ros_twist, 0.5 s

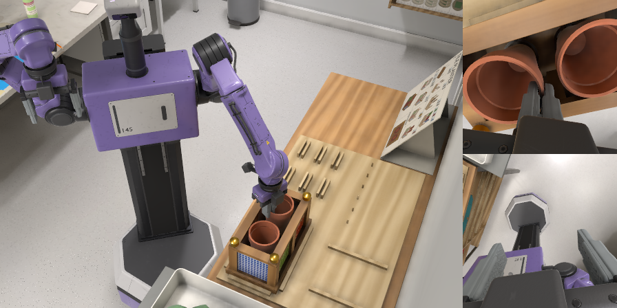R 374 -200 600, 0 0 -100, 0 -100 0, 94. L 446 321 168, 0 0 -100, 41 -91 0, 7. Base. Camera 1416 23 1454, -68 13 -72, 20 98 -1

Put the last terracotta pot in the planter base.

right_twist: {linear: {x: 0.000, y: 0.000, z: 0.000}, angular: {x: 0.00, y: 0.00, z: 0.00}}
right_gripper: {position: 0.094}
left_twist: {linear: {x: 0.001, y: 0.000, z: -0.001}, angular: {x: 0.00, y: 0.00, z: 0.00}}
left_gripper: {position: 0.000}
cmd_vel: {linear: {x: 0.000, y: 0.000}, angular: {z: 0.000}}
